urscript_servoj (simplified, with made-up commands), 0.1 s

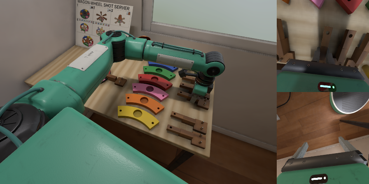R joints 30 117 -29 131 -70 78 -154, 337 -471 968, 0 0 -100, 0 100 0, 110. L joints 84 18 -91 93 84 -87 -9, 573 4 818, 0 0 -100, 99 11 0, 19. Torso joints 530. Base. Head 32 50. Camera 119 38 1316, 54 33 -77, 52 -85 0
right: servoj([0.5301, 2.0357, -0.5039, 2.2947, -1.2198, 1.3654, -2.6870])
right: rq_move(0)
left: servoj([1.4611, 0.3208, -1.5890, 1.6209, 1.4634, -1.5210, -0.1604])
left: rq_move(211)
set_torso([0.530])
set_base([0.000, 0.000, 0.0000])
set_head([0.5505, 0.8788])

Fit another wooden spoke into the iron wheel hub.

left: servoj([1.4854, 0.3330, -1.5665, 1.6354, 1.4886, -1.5511, -0.1522])
left: rq_move(254)
set_base([0.000, 0.000, 0.0002])
